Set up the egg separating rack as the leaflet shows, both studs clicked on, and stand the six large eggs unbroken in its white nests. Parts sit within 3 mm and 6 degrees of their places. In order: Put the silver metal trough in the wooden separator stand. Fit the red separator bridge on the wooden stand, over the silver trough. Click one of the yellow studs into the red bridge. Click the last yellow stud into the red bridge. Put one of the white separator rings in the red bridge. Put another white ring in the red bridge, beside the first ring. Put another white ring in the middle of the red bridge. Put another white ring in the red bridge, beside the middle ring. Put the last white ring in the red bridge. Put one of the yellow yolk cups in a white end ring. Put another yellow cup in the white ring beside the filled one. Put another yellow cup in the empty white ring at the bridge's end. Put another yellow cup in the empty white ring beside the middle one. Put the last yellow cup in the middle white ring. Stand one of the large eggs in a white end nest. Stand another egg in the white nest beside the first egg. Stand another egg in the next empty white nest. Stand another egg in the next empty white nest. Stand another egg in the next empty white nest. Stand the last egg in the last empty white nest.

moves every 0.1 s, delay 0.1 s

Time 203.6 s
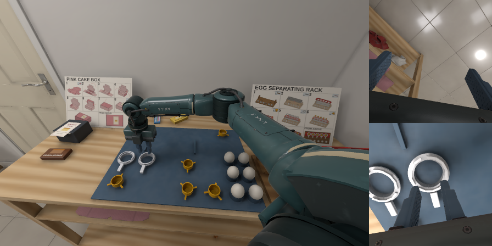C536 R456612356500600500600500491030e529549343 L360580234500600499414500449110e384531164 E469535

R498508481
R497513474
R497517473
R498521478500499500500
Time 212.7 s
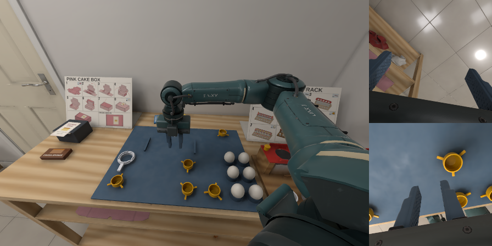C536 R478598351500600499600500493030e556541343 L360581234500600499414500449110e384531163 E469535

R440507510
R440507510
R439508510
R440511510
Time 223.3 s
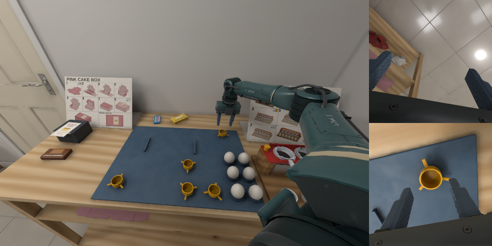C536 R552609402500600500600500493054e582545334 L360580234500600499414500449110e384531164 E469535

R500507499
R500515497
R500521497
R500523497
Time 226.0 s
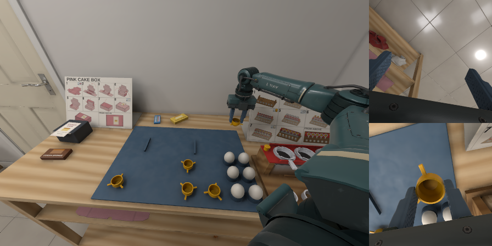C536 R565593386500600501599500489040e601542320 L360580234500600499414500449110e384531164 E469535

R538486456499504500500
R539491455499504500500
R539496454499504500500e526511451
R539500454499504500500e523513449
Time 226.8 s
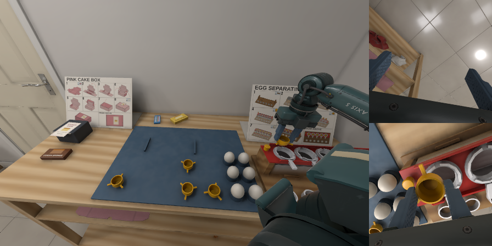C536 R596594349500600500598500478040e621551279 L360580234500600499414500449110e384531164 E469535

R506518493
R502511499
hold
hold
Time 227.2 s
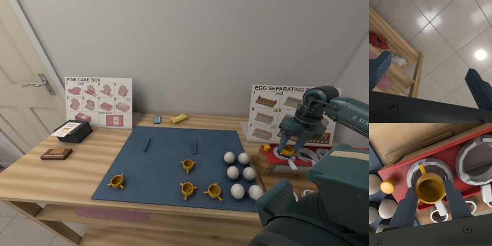C536 R598599347500600500598500478040e621551276 L360580234500600499414500449110e384531164 E469535

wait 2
R500500500
R499504500501501500500
R499508500
R500508500
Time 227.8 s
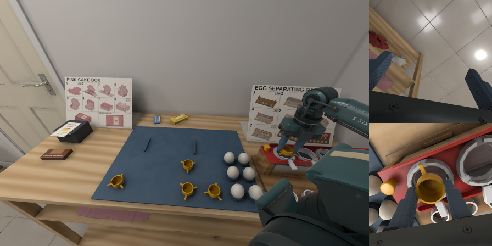C536 R597600347500600501597500477040e621551276 L360580234500600499414500449110e384531164 E469535

R501507500
R501505500
R500502500
hold
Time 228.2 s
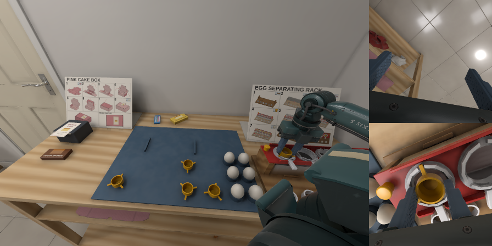C536 R598603347500600501597500477040e621551276 L360580234500600499414500449110e384531164 E469535

hold
R500500500500500500510
R500500500500500500509
hold
hold
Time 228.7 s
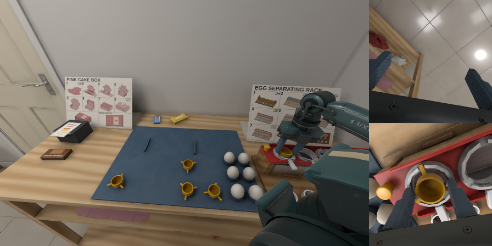C536 R598603347500600501597500477049e621551276 L360580234500600499414500449110e384531164 E469535

R500496500
R500488500
R489483499500500500505
R471483497e499501509
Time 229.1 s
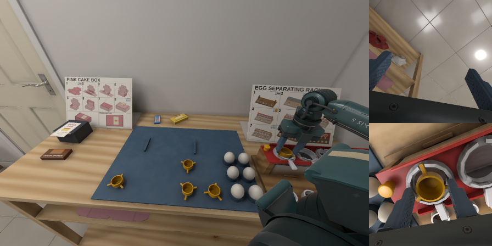C536 R597599347500600501597500477050e621551276 L360580234500600499414500449110e384531164 E469535

R454486495e497500518
R443490494e496498524
R438494493e492494533
R437497493e490492537
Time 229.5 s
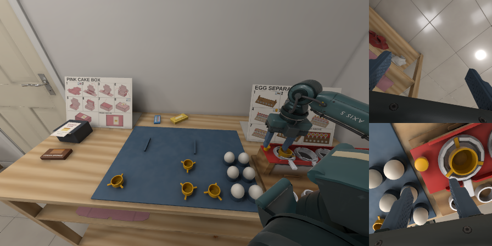C536 R576594345500600501597500477054e619549287 L360580234500600499414500449110e384531164 E469535

R437499493e485491543
R436500493
R436500492499500500500
R436500493
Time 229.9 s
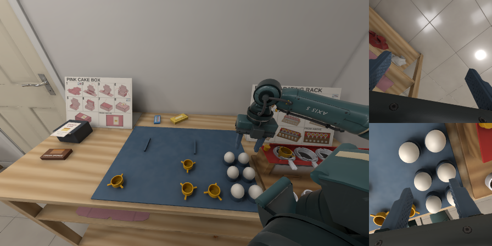C536 R544593341501600501597499477054e610544307 L360580234500600499414500449110e384531164 E469535

R436501493
R436502493
R435502493
R435502494e441489540
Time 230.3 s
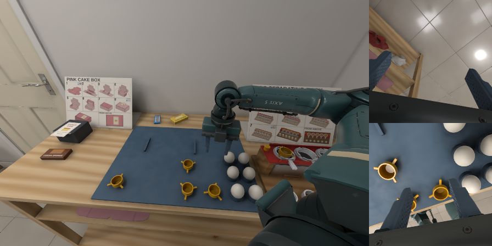C536 R519593339501600500597499477054e589539330 L360580234500600499414500449110e384531164 E469535

R436502494e439489533
R436502494e438491526
R436504494
R436505494
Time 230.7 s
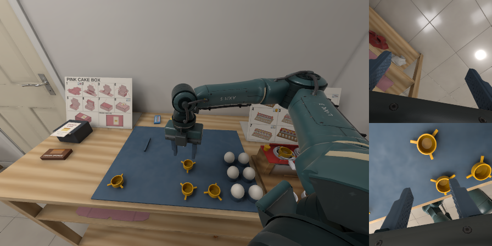C536 R487594335501600500597499477054e561535342 L360579234500600499414500449110e384531164 E469535

R435505494
R435507494
R437509494
R438512494
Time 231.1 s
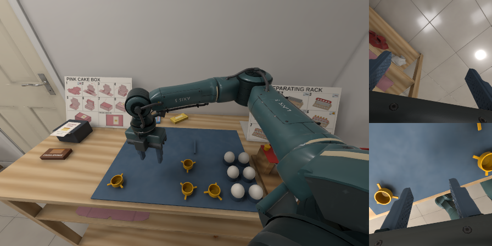C536 R462597333501600500597499477054e532537343 L360579234500600499414500449110e384531164 E469535

R440515495
R446519496
R460521497
R478521499
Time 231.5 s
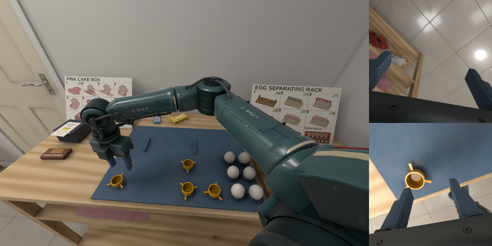C536 R438604330501600500597499477054e510542336 L360580234500600499414500449110e384531164 E469535

R491515502
R497507502500500501500
hold
hold
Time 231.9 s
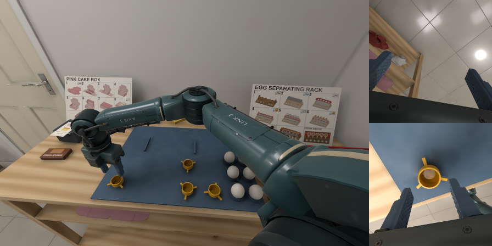C536 R434609330500600500597500477054e508544335 L360579234500600499414500449110e384531164 E469535

hold
R499507500
R499515499
R499521498
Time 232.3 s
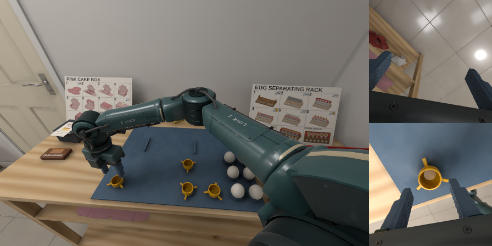C536 R434614329500600500597500477054e507546335 L360579234500600499414500449110e384531164 E469535

R499522498
R499518499
R499513500
R500508500
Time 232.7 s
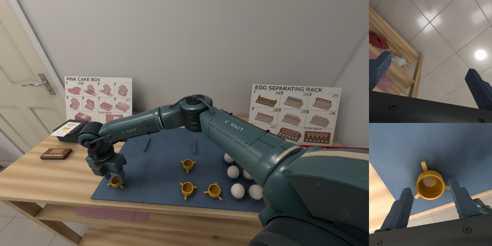C536 R433621329500600500597500477054e506550334 L360579234500600499414500449110e384531164 E469535

R501504500
hold
hold
R500500500500500500482
hold
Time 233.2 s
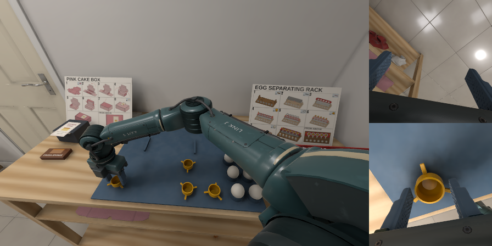C536 R433622329500600500597500477054e506551334 L360579234500600499414500449110e384531164 E469535

hold
hold
hold
hold
hold
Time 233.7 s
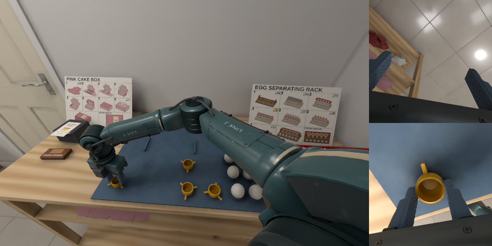C536 R433622329500600500597500477040e506551334 L360579234500600499414500449110e384531164 E469535

hold
R500491500
R502481501
R509469503
R518461506
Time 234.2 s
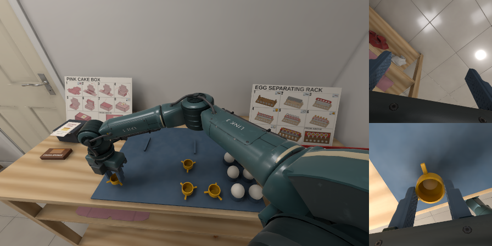C536 R435614330500600500597500477040e509547336 L360580234500600499414500449110e384531164 E469535

R532459513500499500500e532472514
R544463517500498500500e545475516 Le500498500
R552470519499496499500
R556476521499493499500
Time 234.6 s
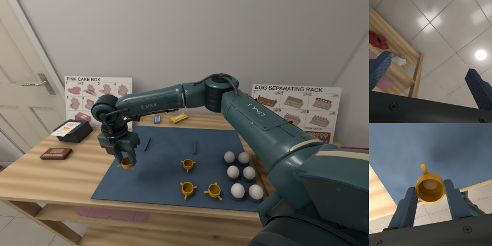C536 R453598336499600501598501481040e528537342 L360580234500600499414500449110e384531164 E469535

R558483521499493499500
R558485522500493500500
R559488522500492500500
R560491522500493499500
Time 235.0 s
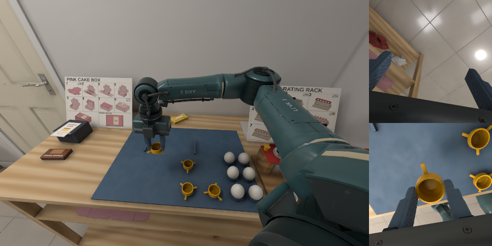C536 R482590347499600500600501493040e554535343 L360580234500600499414500449110e384531164 E469535

R561493523500493499500
R560494523500492499500
R560495522500492499500e550501480
R561496522500493500500
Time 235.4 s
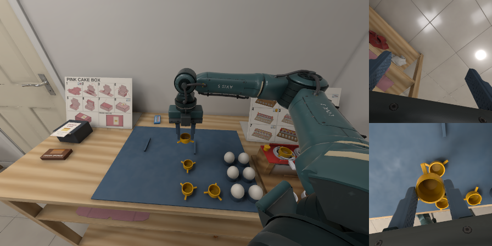C536 R506588355500600500600500503040e578536336 L360580234500600499414500449110e384531163 E469535

R561498522500493500500
R560498523500493499500
R560499523500493499500
R558500522500493500500
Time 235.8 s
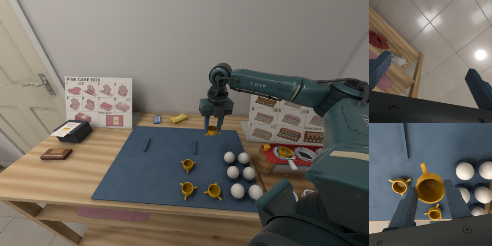C536 R533587365500600500599500514040e596539325 L360580234500600499414500449110e384531164 E469535

R554502520500494500500
R549504518
R535506513500498499500
R521508508
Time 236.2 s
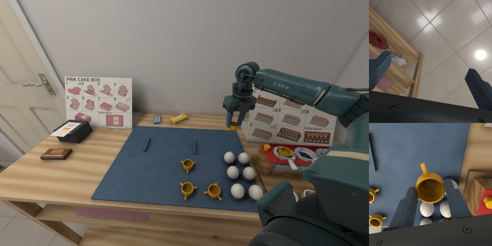C536 R555589373500600499598500521040e603542317 L360580234500600499414500449110e383531164 E469535

R509505504
hold
hold
hold
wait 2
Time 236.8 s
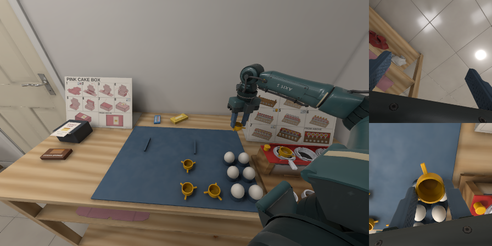C536 R556590374500600500598500521040e604542317 L360580234500600499414500449110e384531164 E469535

R499501500
hold
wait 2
B499499496
B498496484
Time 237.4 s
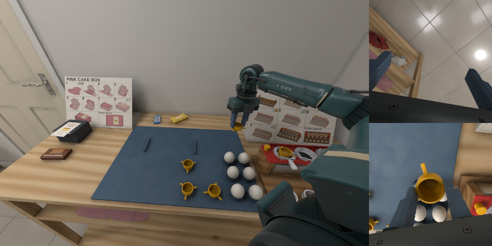C536 R556590374500600500598500521040e604542316 L360580234500600499414500449110e384531164 E469535

B497491467
B495488452
B493485441
B492484436
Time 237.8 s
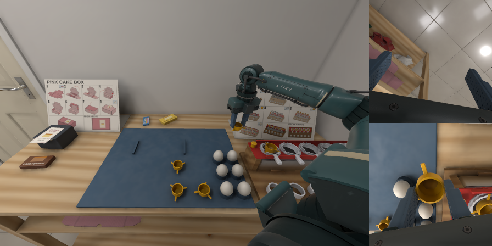C536 R556590374500600500598500521040e607542314 L360580234500600499414500449110e383531167 E469535

B493484436
B493485440
B494488450
B496491464
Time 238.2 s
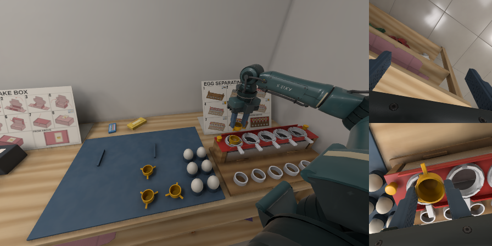C536 R556590374500600500598500521040e606542315 L360580234500600499414500449110e383531165 E469535

B498495481
hold
R499499500
hold
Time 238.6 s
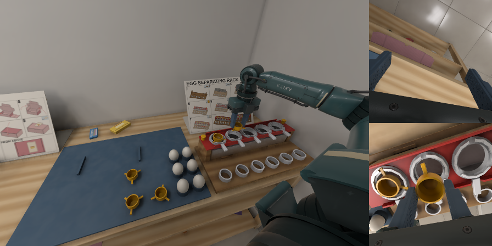C536 R556590374500600500598500521040e604542317 L360580234500600499414500449110e384531164 E469535

hold
hold
hold
R500501500
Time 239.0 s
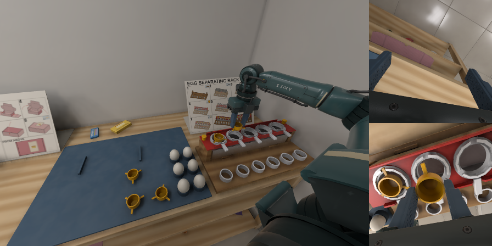C536 R556590374500600500598500521040e604542317 L360580234500600499414500449110e384531164 E469535

R500509501
R500517501
R500519501
R500516501
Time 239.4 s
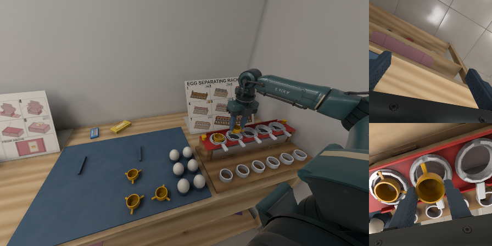C536 R556596374500600499598500521040e604543317 L360580234500600499414500449110e384531164 E469535

R500509500
R500503500
hold
hold
hold
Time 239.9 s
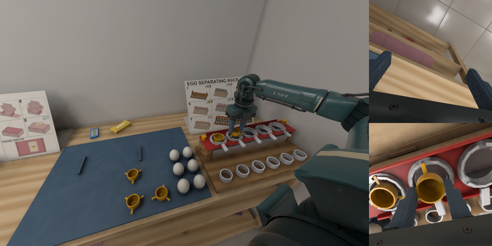C536 R556598374500600500598500521040e604543317 L360580234500600499414500449110e384531164 E469535

hold
R501504500501500500500
R501508501
R501510501
R500508500
R500505500
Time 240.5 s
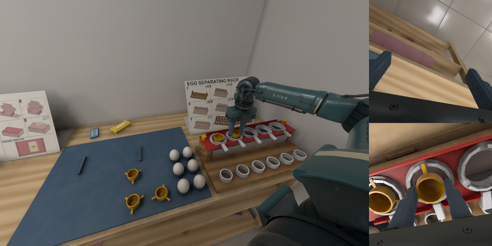C536 R556602374500600501598500521040e604544316 L360580234500600499414500449110e384531164 E469535

hold
hold
hold
R500500500500500501510
R500500500500500501509
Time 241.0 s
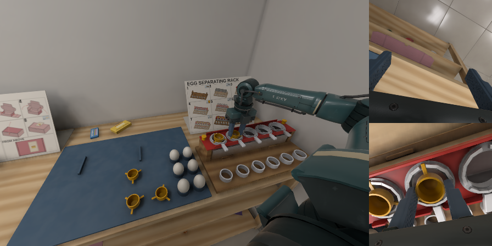C536 R556602374500600500598500521040e604544316 L360580234500600499414500449110e384531164 E469535

hold
hold
R500496500
R500489500
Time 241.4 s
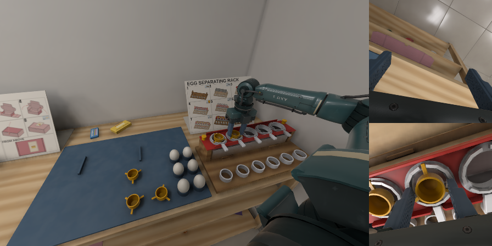C536 R556602374500600500598500521049e604544316 L360580234500600499414500449110e384531164 E469535

R492483495500500500505
R480481485
R467483477
R458490470
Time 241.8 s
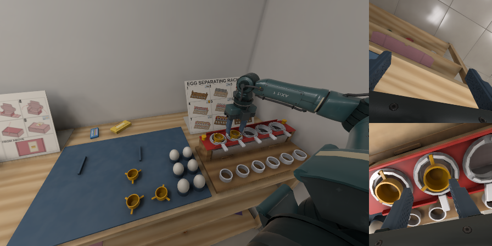C536 R550595370499600501598501520054e603543317 L360580234500600499414500449110e384531164 E469535

R454496466
R453499465
R452500465e479494520 Le500501500
R452501465e474492522
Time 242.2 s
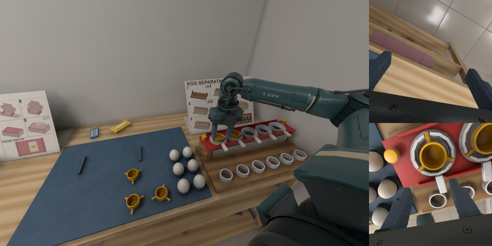C536 R529593355500600501598500520054e596541324 L360580234500600499414500449110e383531164 E469535

R452502465499500500500
R452504465
R452505466
R453506466
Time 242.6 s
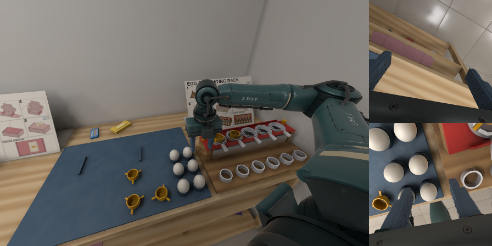C536 R508594340500600500598500521054e580540335 L360580234500600499414500449110e384531164 E469535

R453509465e449496520
R454513466500500500500e446499517
R459518470e448506512
R465523476 Le500497500
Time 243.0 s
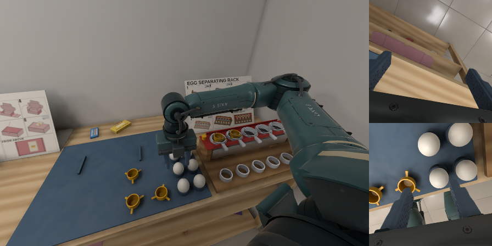C536 R487598325500600500598499521054e557539343 L360579234500600499414500449110e384532164 E469535

R476524483
R488521491
R496515497
hold
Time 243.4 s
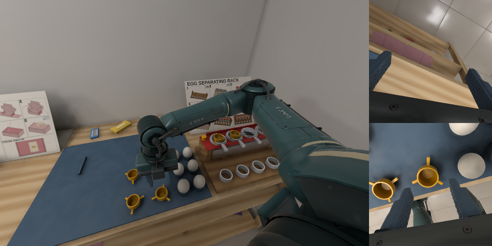C536 R478609318500600500598500521054e547544344 L360580234500600499414500449110e384532164 E469535

hold
hold
R500500500
R500502500
R500508499
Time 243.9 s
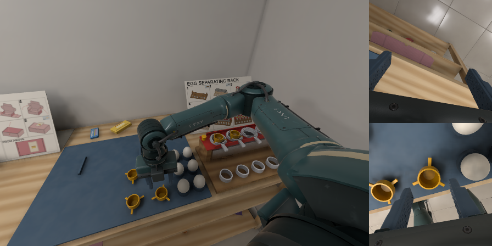C536 R478610318500600500598500521054e547544344 L360580234500600499414500449110e384532164 E469535

R499514498
R498520497
R498522497
R499519499
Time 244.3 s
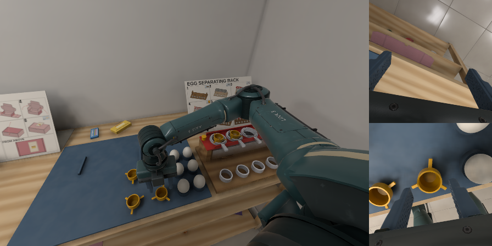C536 R477617317500600500598500521054e546549344 L360580234500600499414500449110e384532164 E469535

R500513500
R500507500
R500504500
hold
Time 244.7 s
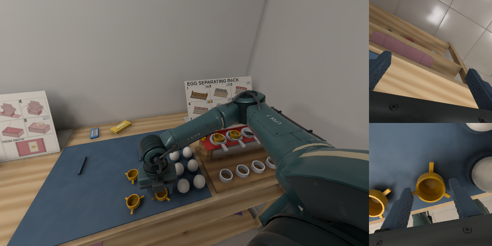C536 R477622317500600500598500521054e545551344 L360580234500600499414500449110e384532164 E469535

hold
R500500500500500500482
hold
hold
